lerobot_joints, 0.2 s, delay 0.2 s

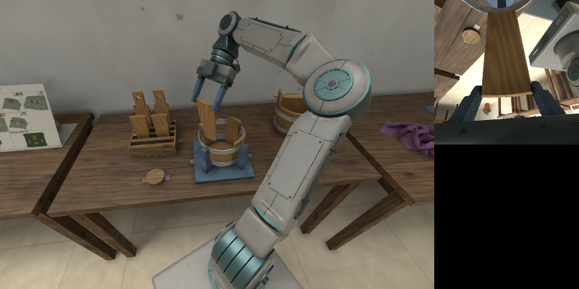R joints 81 40 85 85 -2 102 -104, 438 -115 363, -22 59 -77, -94 -35 0, 74. Torso joints 464. Base. Camera -7 108 678, 60 -36 -71, -52 -85 0
{"j1.pos": 80.8, "j2.pos": 39.9, "j3.pos": 85.1, "j4.pos": 85.1, "j5.pos": -1.9, "j6.pos": 101.8, "j7.pos": -104.0, "grip.pos": 67, "t1.pos": 464.4, "forward.pos": 0.0, "left.pos": 0.0, "turn_left.pos": 0.0}

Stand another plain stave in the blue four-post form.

{"j1.pos": 81.3, "j2.pos": 44.0, "j3.pos": 82.0, "j4.pos": 93.5, "j5.pos": -5.5, "j6.pos": 93.4, "j7.pos": -106.9, "grip.pos": 54, "t1.pos": 464.4, "forward.pos": 0.0, "left.pos": 0.0, "turn_left.pos": 0.0}
